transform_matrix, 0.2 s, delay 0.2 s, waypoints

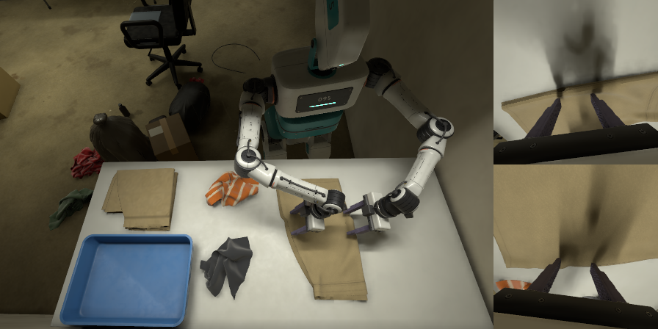R 502 -172 858, -7 -37 -93, 98 -19 0, 73. L 540 37 861, -7 -37 -93, 98 -19 0, 73. Base. Camera 758 -354 1869, -48 3 -88, 17 98 -5
right matrix: 0.174 0.982 -0.072 0.502 0.911 -0.188 -0.367 -0.172 -0.374 -0.002 -0.927 0.858; gripper: 0.073
left matrix: 0.173 0.982 -0.068 0.540 0.910 -0.186 -0.371 0.037 -0.377 0.002 -0.926 0.861; gripper: 0.073
base: 0.000 0.000 0.000

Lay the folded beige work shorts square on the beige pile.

right matrix: 0.174 0.982 -0.071 0.502 0.912 -0.188 -0.364 -0.172 -0.371 -0.001 -0.929 0.847
left matrix: 0.173 0.982 -0.069 0.540 0.910 -0.186 -0.371 0.038 -0.377 0.002 -0.926 0.851
base: 0.000 0.000 -0.001
